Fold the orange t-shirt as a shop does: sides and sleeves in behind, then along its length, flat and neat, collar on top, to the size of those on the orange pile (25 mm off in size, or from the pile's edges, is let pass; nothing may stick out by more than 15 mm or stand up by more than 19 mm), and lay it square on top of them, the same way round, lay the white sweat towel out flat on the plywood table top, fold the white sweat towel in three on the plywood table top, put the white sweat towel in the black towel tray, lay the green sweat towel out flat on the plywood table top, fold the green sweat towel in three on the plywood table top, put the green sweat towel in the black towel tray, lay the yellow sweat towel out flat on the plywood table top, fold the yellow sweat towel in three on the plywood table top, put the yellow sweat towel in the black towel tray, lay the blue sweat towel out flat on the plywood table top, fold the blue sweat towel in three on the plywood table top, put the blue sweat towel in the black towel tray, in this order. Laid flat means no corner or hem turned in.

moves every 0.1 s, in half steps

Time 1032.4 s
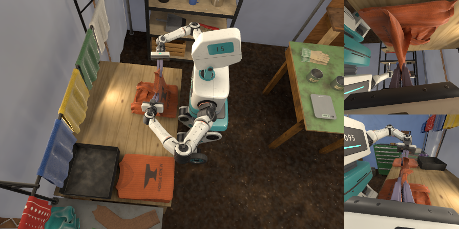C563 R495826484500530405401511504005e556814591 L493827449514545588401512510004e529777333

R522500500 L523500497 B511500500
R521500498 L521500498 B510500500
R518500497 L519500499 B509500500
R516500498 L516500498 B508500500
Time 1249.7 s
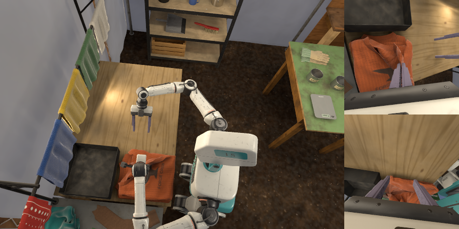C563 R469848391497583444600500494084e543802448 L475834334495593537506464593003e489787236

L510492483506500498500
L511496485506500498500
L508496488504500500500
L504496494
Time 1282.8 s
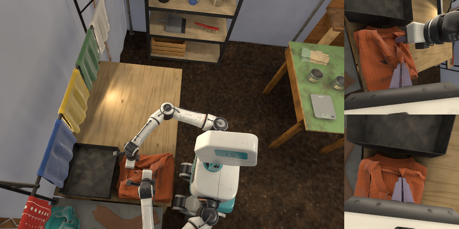C563 R457860336492599490506511599003e508796402 L483833321496586551505449586003e500793215

R502502499502500499500
R506506500504500500500
R509508501506500500500e501492497
R511508500506500500500
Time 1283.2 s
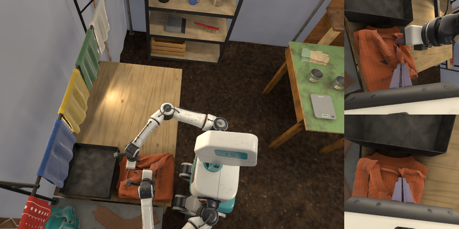C563 R459861336492599493506508600003e508796401 L483833321496586551505449586003e500793215

R513510499506500498500 L500500500
R513512499506500498500
R509510501506500500500
R507508501
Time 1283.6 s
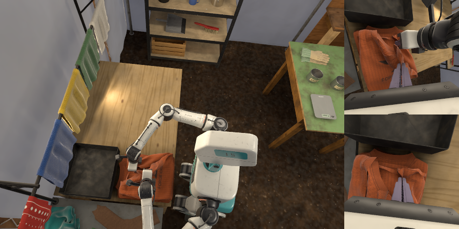C563 R461863335493600497506504600003e508795400 L483833321496586551505449586003e500793215

R504504500502500499500
hold
hold
R503502497500500500510
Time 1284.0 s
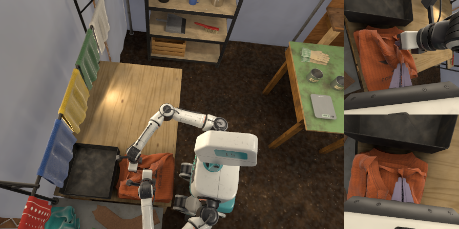C563 R461864335493600497506503600003e508795400 L483833321496586551505449586003e500793215

R501502493500500500515
R500502489
R500500489500500500511
R500500489
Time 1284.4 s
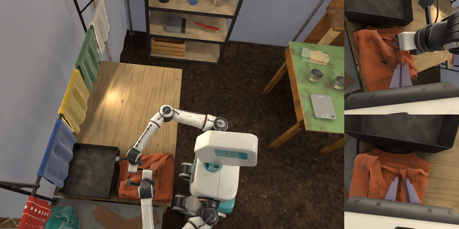C563 R462864333493600497506503600024e508796398 L483833321496586551505449586003e500793215

R499500487
R499498487
R497498488
R498498490
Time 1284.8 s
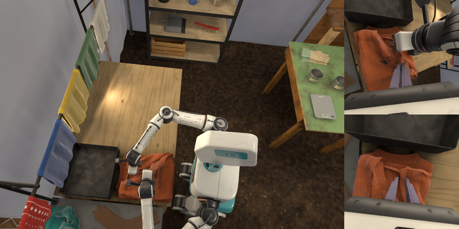C563 R461864331493600497506503600024e507796396 L483833321496586551505449586003e500793215

R499500492
hold
hold
hold
R500490500497500499500
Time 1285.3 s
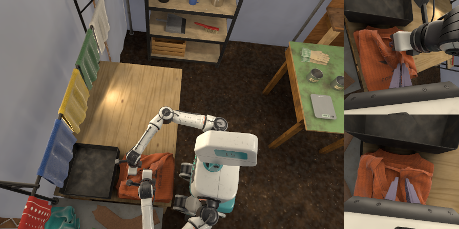C563 R461864330493600497506503600024e507796395 L483833321496586551505449586003e500793215

R500478500496500500500
R498472501494500500500
R498472501494500500500
R498472501494500500500
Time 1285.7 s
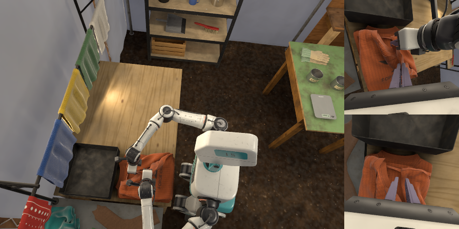C563 R461859330493600493506507600024e507794397 L483833321496586551505449586003e500793215

R499472503492500501500
R500476504492500501500
R499478509494500500503e505490517
R501478513493500499500e506490521
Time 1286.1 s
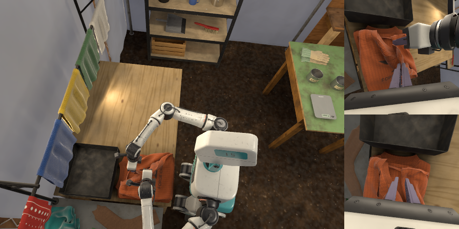C563 R461853331492599488506513599024e509793401 L483833321496586551505449586003e500793215

R501480519491500499500e510492530
R502482525492500501500e512496536
R503482529494500500500
R504482531494500500500
